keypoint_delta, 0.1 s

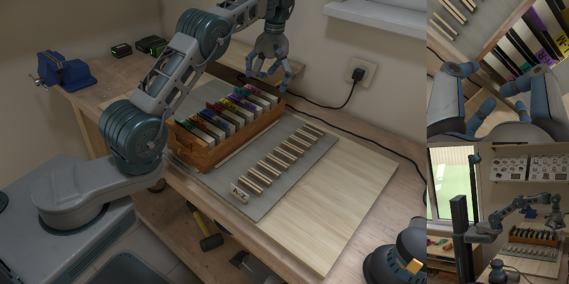R 182 462 852, 0 100 0, -72 0 69, 115, tips 0 -62 159, 17 0 126, 0 72 159, -17 0 126. Base. Camera 604, 1 65 76, 100 -2 0

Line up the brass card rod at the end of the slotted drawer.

R500500500482500517518500482t500520500i495500502m500490502r505500502 B500500500
